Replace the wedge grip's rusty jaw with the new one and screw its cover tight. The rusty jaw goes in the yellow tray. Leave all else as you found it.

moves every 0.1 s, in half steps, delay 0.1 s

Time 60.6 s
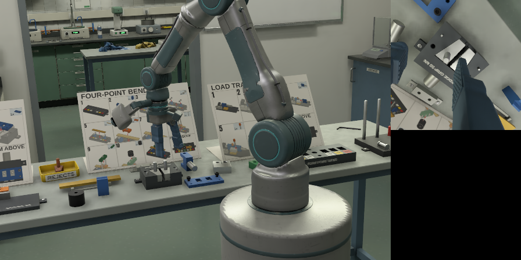C516 R465633652500600500425500434066e518506602

R523498504503538500500
R523498504503538500500
R523498501502538501500
R523498501502538501500
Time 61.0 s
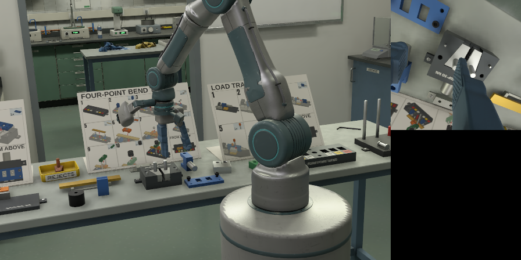C516 R470633653500600501409500459066e520505602

R524498503503538500500
R523498504503538500500
R523498504503538503500
R523498504503538503500
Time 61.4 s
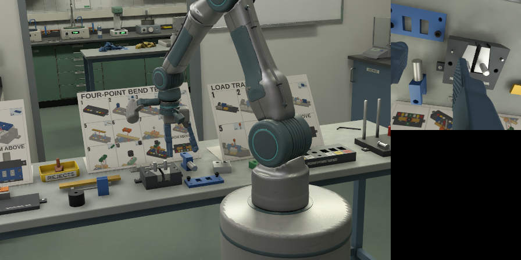C516 R474633654500600502401500486066e522504601

R524498503502540501500
R523500501502540501500
R521500503502538501500
R523498504503538503500
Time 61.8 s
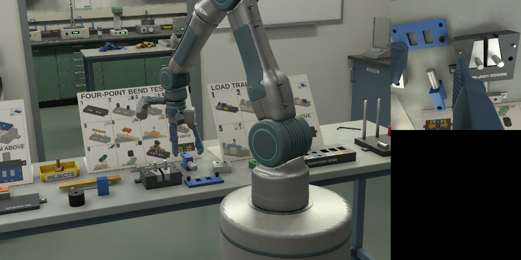C516 R479634655499600504401498515066e525503601

R523498504503538503500
R524498503502538501500
R521500503502538501500
R523500504502538501500
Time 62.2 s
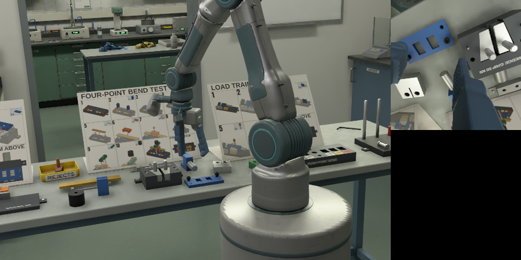C516 R483634656498600505409496542066e527502600

R524498503503538503500
R523498501502538504500
R521498503502540504500
R521502503502540501500
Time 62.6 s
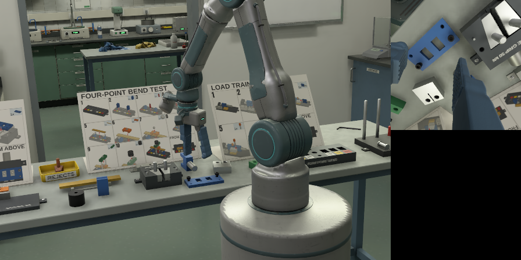C516 R487634657497600507425493566066e529502599

R520502501502538501500
R517504502500538503500
R517504502502538504500
R517508502502538504500
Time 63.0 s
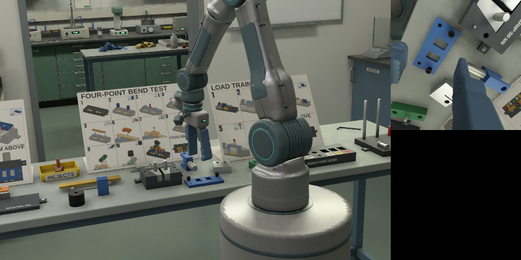C516 R491635658497600508448492585066e531501599

R520518501500532503500
R521530503502524501500
R517540502502514501500
R508542499
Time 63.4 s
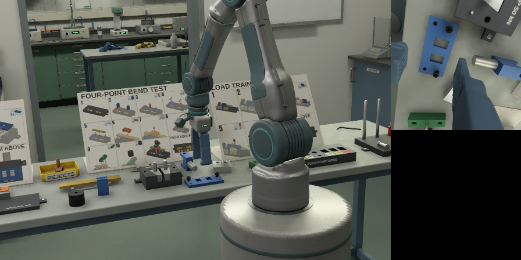C516 R495639658497600509469490595066e531502601

R504526498
R501508498
hold
hold
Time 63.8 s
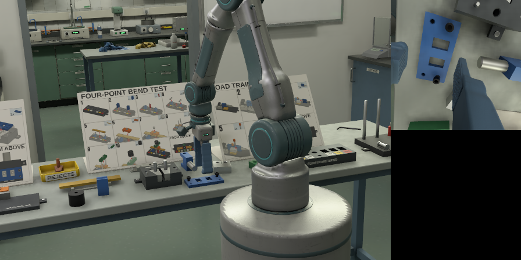C516 R496645659497599510472490595066e528504605

R501514498501500498500
R501530498
R503538497
R503536497
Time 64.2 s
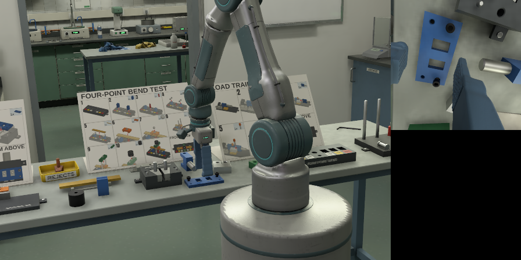C516 R496649658497599510471489595066e526505608

R504530495
R504522495
R503510497
R501504498
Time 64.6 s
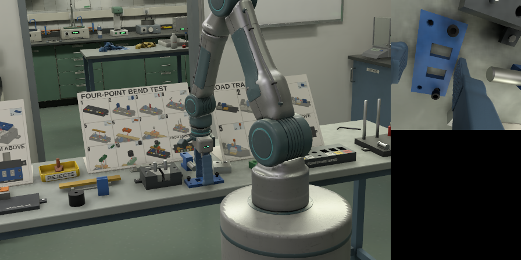C516 R496656658497599510472490595066e523508613

hold
hold
R501498498500500500479
hold
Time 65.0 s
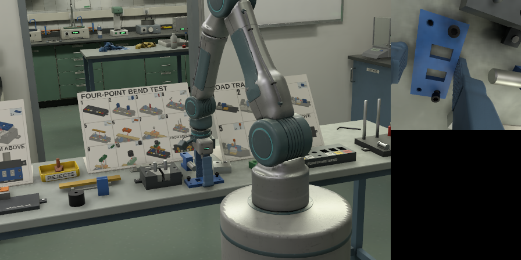C516 R496657658497599510471489595066e523509613

hold
hold
R501494498
R501484498
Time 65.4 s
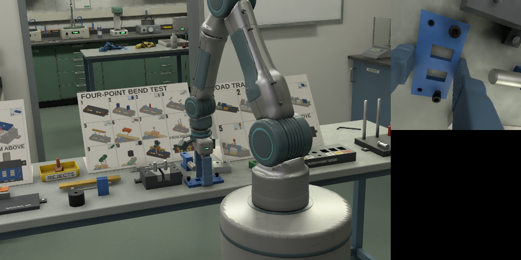C516 R497657658498599510471490595056e523509613

R501470498
R501450498
R501436498
R501436498
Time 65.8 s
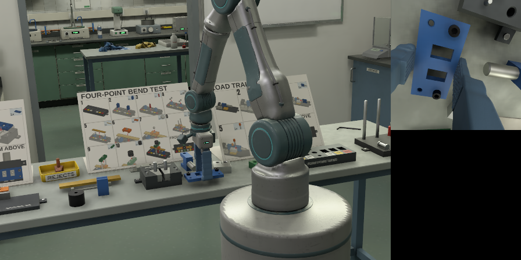C516 R496650658497599510471489595056e525506609

R501448498
R501470498
hold
hold
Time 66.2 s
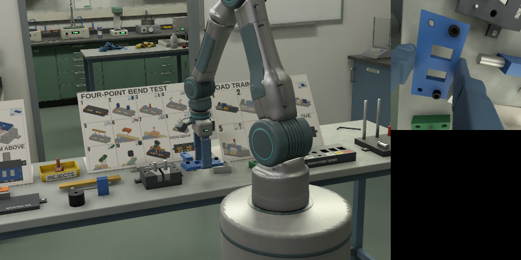C516 R496641658497599510472489595056e530502602

hold
hold
R498470499
R490450499
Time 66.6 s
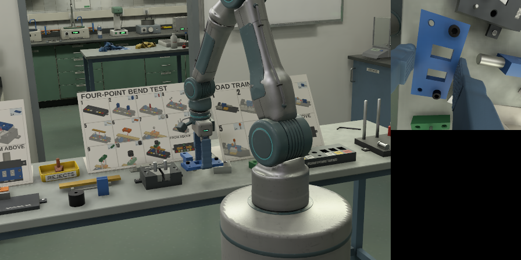C516 R496641658497599510472489595056e530502602

R459448499
R424466503498498499500
R400482506
R394492506497498500500
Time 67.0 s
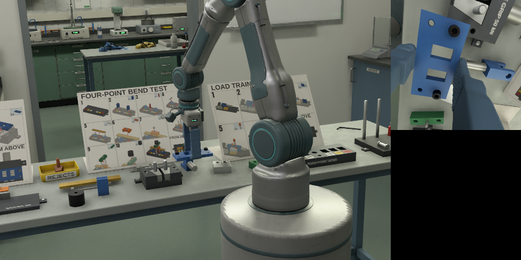C516 R485633658498599510471490595056e530501598

R397496503
R406498501
R433506500499500502500
R463514500
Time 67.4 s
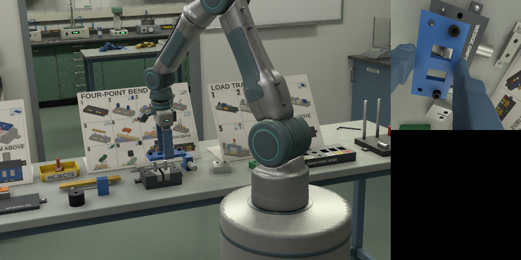C516 R463634659499600509470491595056e516507604

R487512499
hold
hold
hold
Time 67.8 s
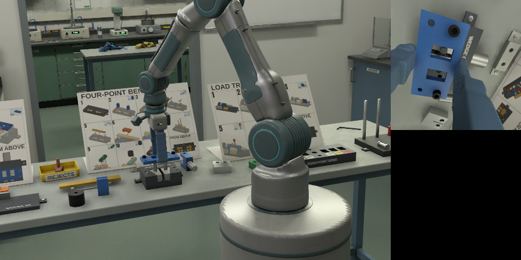C516 R461636659498600509470491595056e514508605

hold
R503506500
R504518501498502499500
R503524500
R503522500
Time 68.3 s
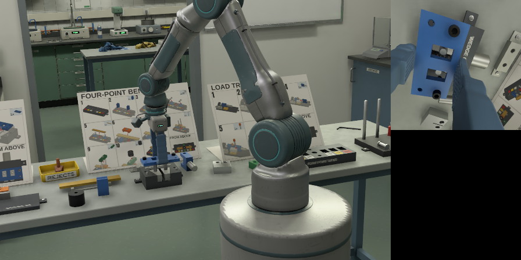C516 R461638660498600509471491595056e513509606

R503518497
R503514497
R503512497
R501510498
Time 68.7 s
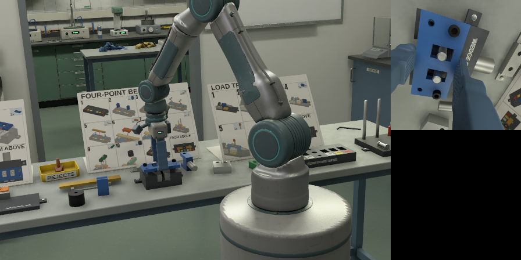C516 R461643660499600508471492595056e511511608

R503506500
R503504500500500500510
hold
hold
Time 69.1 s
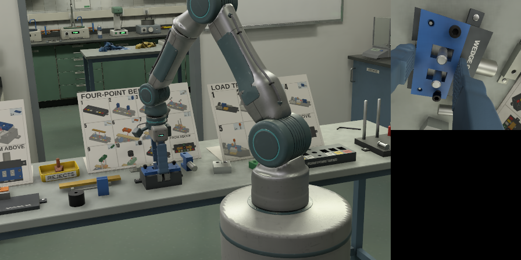C516 R461645660498600508471491595056e510512609

hold
R501498498
hold
hold
R502486501503500503500
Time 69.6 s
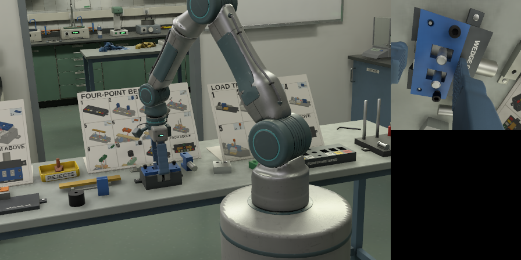C516 R461646660499600508471492595066e510512609

R497476500
R475478489499500502500
R447490478491500498500
R431498472487500497500
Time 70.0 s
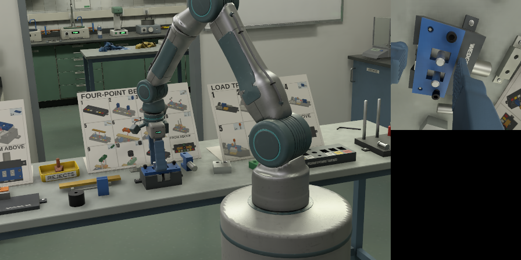C516 R457642658498600508471492595066e510511608

R437500469487500497500
R471500467491500498500
R508500470
R534500485
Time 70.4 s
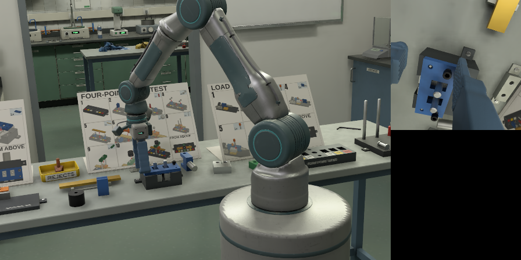C516 R447643652501600501471500596066e503515608

R547500498
R546496511
R530494521
R484494510
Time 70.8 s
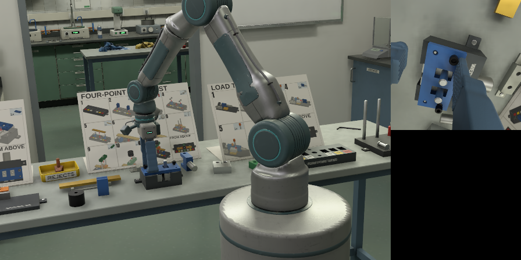C516 R454643655500600501471499596066e507513608

R444498491
R463502473
R506502471
R536498486
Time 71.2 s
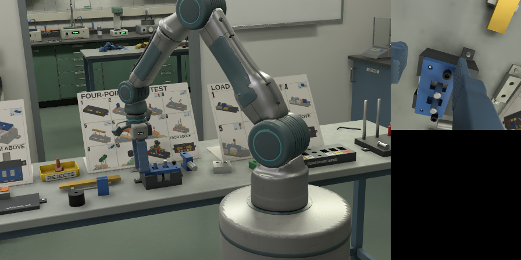C516 R447643652501600501471500596066e503515609

R547498498
R546496511
R530494521
R484494510
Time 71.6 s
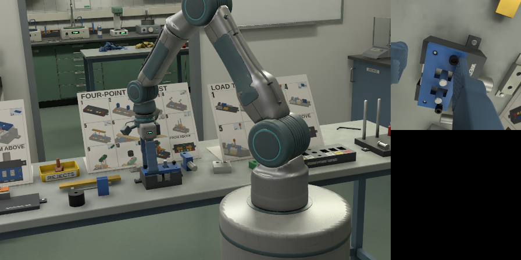C516 R454643655500600501471499596066e507513608

R444496491
R461502472
R506502471
R537498487
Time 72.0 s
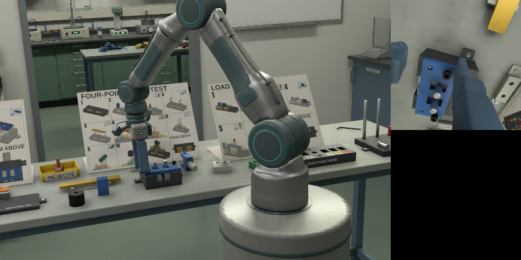C516 R447643652501600501471500596066e503515609

R547498498
R546496511
R528494519
R484494510
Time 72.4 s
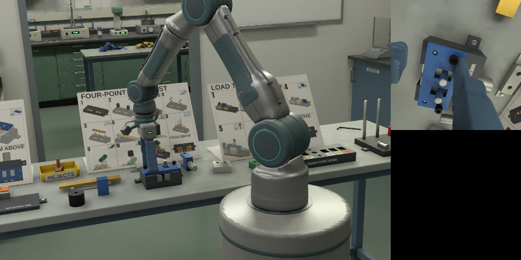C516 R454643655500600501471499596066e507513608

R444498491
R463502473
R506502471
R539498486
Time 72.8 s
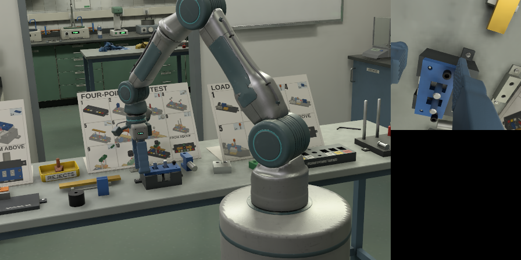C516 R447643652501600501471500596066e503515609

R547498498
R546496511
R534494522
R520494520
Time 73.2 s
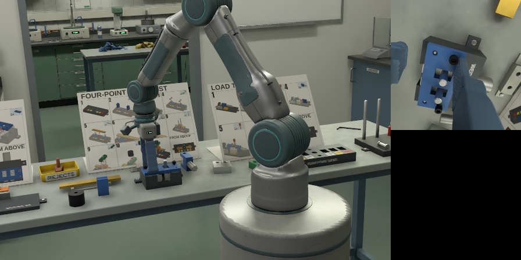C516 R454643655500600501471499596066e507513608

hold
hold
hold
R468496488
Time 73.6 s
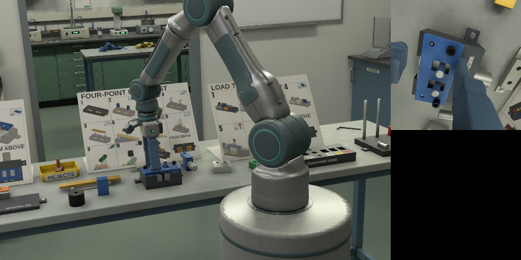C516 R455643657500600500471500596066e507513610

R440496477
R461498469
R508500470
R539498486
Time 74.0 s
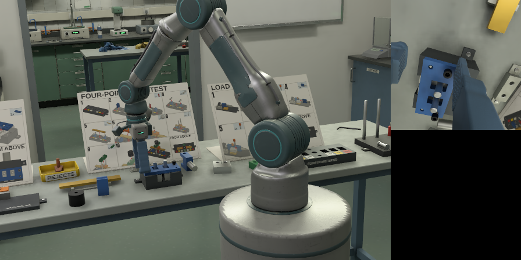C516 R447643652501600501471499596066e503515608

R549498498
R547496509
R528494519
R483494507
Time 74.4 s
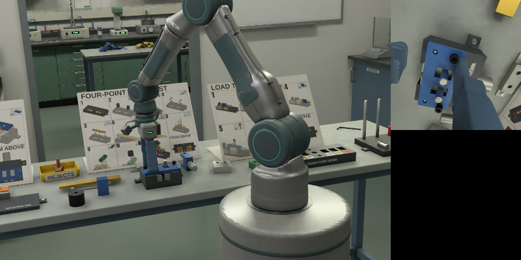C516 R454643655500600501471499596066e507513608

R444498491
R461502474
R506502471
R537498485
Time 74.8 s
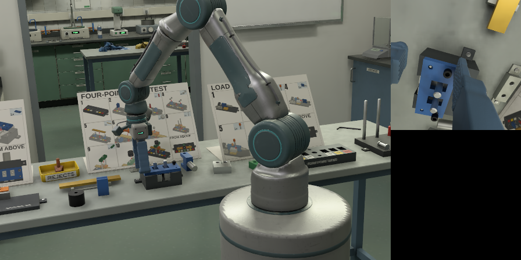C516 R447643652501600501471500596066e503515608

R548496497
R547494509
R531492519
R485492508
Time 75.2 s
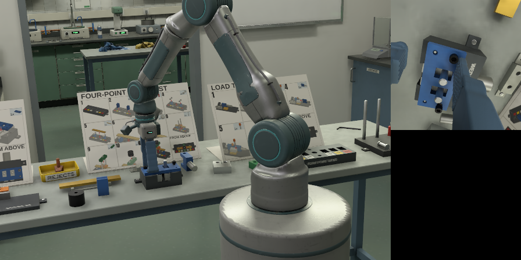C516 R454643655500600501471499596066e507513608

R444498491
R461504474
R506502471
R537498485
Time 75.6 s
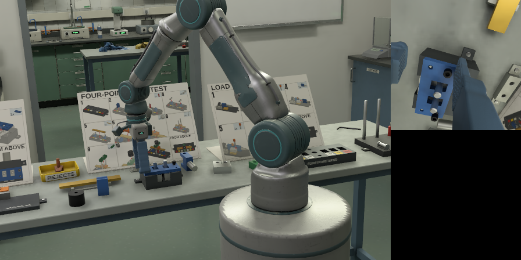C516 R447643652501600501471500596066e503515608

R548498497
R550496509
R543494521
R525494519
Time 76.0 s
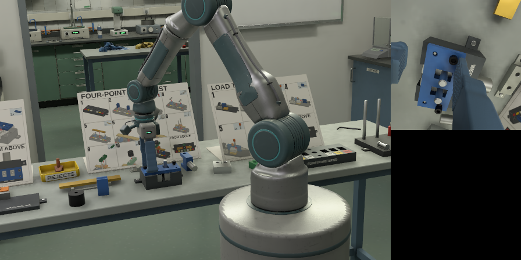C516 R454643655499600501471499596066e507513608

hold
hold
hold
R485498495500484500500
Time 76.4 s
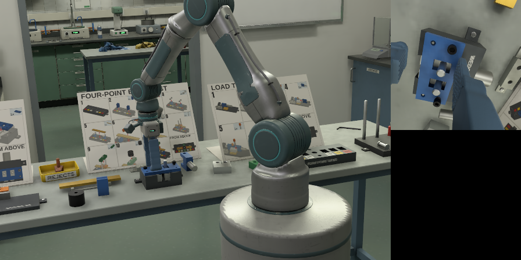C516 R456642657500600500471500596066e508513610

R468498491500468500500
R459498483500462500500
R465498480500460500500
R480498483500460500500
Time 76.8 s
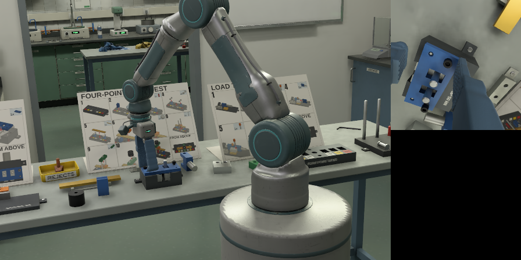C516 R449643654500600500451500587066e505514609

R495498490499462502500
R504496493499462502500
R505496491499464502500
R512498486502476501500
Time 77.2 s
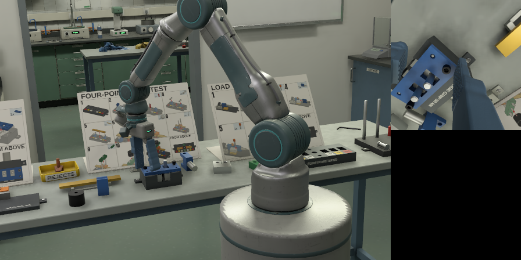C516 R447643652501600500428500569066e503515608

R521502481
R528504480
R534506476497504497500
R537506476495518496500
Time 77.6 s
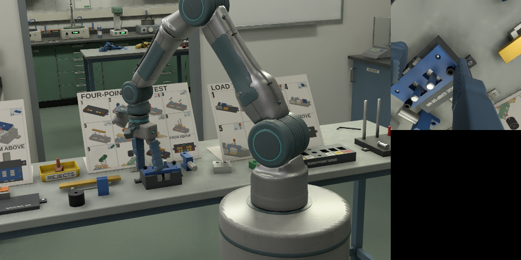C516 R448643651498600503423497564066e505513606

R537506479494532495500
R538506480494540492500
R541506480492542491500
R544506480492542491500
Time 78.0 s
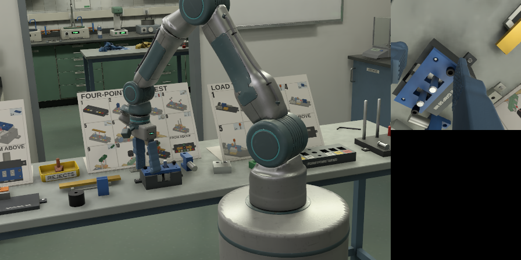C516 R448643651496600504437495578066e507512606

R545506478492540491500
R545508476491528489500
hold
hold
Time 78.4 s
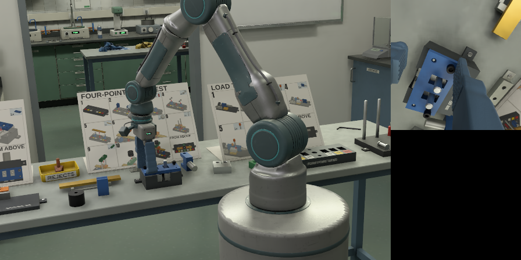C516 R449643653495600504455494589066e508511606

R539508470492504488500
hold
hold
R527504484
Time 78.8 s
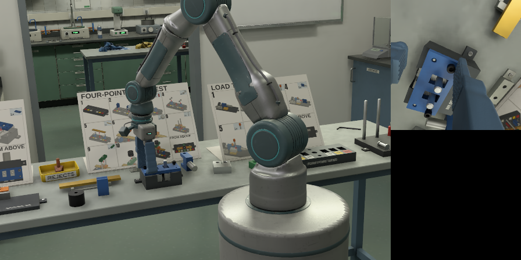C516 R449643653495600504455494589066e508511606

R515500497
R508498509
R503498518
R515500526497506497500
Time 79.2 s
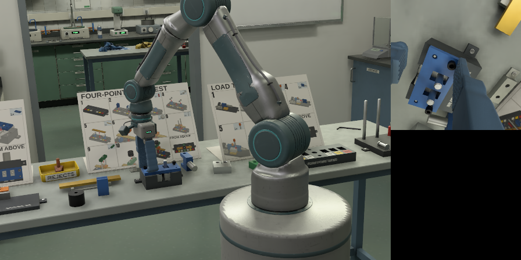C516 R450642654499600501455499590066e506513608

R537500527498512499500
R564498524500516500500
R579496518500518500500
R577496512500516500500
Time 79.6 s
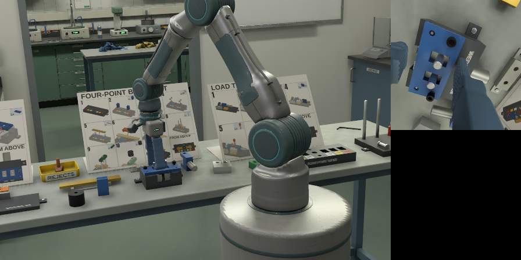C516 R459643659500600500463500593066e508513611

R566498507501514498500
R548500491
R537502479
R534500485
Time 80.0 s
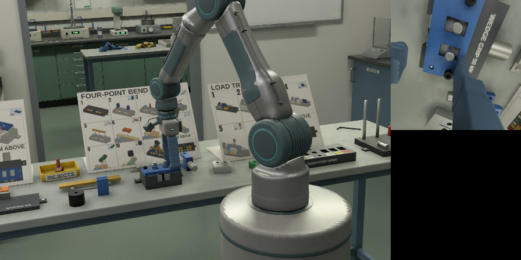C516 R471643660500600501471499596066e515510610

R545500494
R546498508
R531496516
R483494507
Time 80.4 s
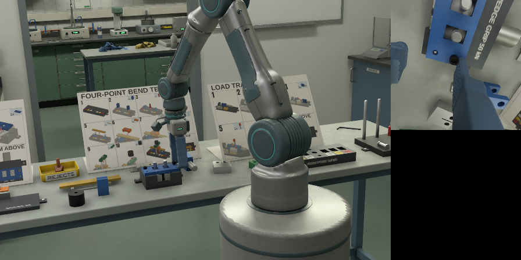C516 R478643662500600501471499596066e519508610

R443496490
R460502473
R504504471
R536500486
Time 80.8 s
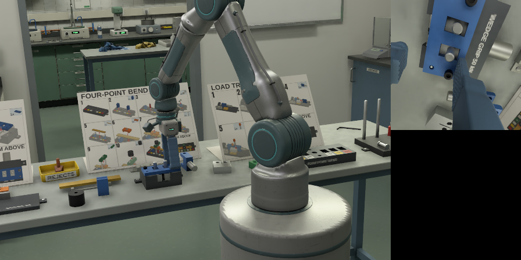C516 R471643660501600501471499596066e515510610

R549498495
R547496507496502499500
R531494516
R483492507
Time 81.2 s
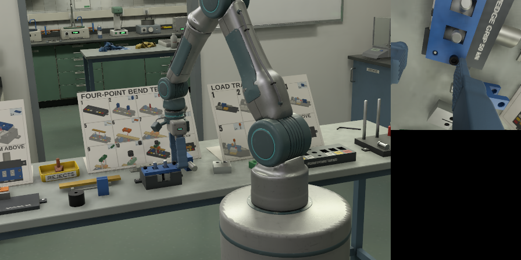C516 R477643662500600501471499596066e518508610

R444496491
R461502474
R505504470
R534500485
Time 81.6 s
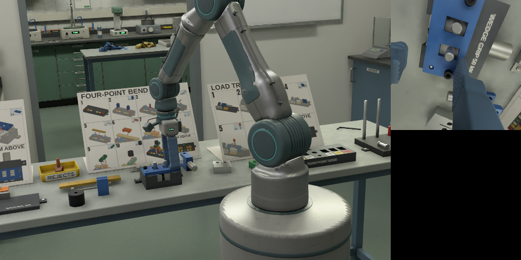C516 R471643660500600500471500596066e515510610

R549498495
R549496508
R531494516
R485494505
